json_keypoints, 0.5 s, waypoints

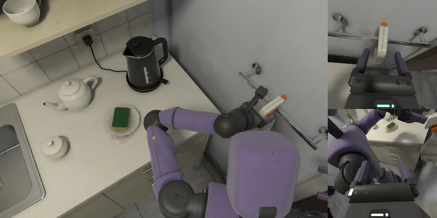R 161 -191 309, 15 95 -29, 94 -22 -24, 68. L 358 -46 278, 64 -64 -43, -71 -71 0, 60. Camera -55 146 925, 48 15 -87, 23 -97 -4
{"right": {"points": [142.8, -304.6, 343.4, 119.1, -181.4, 319.2, 202.2, -201.0, 297.9]}, "left": {"points": [281.1, 30.4, 329.6, 329.4, -74.4, 277.8, 385.8, -17.8, 277.6]}}

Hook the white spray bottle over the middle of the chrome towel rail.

{"right": {"points": [142.4, -304.3, 343.6, 118.8, -181.0, 319.2, 201.9, -200.8, 298.0]}, "left": {"points": [241.8, 68.6, 364.0, 290.0, -36.1, 311.8, 346.5, 20.4, 311.6]}}
